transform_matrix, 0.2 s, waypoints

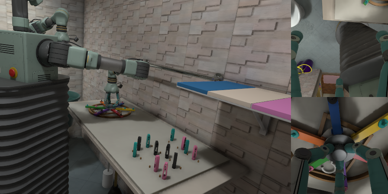R 426 -252 891, 0 0 -100, -65 -76 -1, 25, tips 0 -21 146, 18 9 146, -17 11 146. L 325 55 1166, 0 0 -100, 0 -100 0, 142, tips 0 82 147, 71 -41 147, -71 -41 147. Base. Camera -642 -867 1279, 91 33 -25, 36 -93 10
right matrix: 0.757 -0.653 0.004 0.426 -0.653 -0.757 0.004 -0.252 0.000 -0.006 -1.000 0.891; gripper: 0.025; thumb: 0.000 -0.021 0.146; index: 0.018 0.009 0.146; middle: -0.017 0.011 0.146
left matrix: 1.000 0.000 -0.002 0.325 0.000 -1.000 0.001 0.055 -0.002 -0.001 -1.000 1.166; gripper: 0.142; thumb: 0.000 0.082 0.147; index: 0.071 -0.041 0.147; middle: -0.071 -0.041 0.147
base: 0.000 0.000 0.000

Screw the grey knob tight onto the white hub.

right matrix: 0.211 -0.977 -0.004 0.425 -0.977 -0.211 0.003 -0.252 -0.004 0.003 -1.000 0.883; gripper: 0.010; thumb: 0.000 -0.005 0.139; index: -0.002 -0.001 0.136; middle: 0.002 -0.001 0.135
left matrix: 1.000 0.000 -0.002 0.326 0.000 -1.000 0.001 0.054 -0.002 -0.001 -1.000 1.166
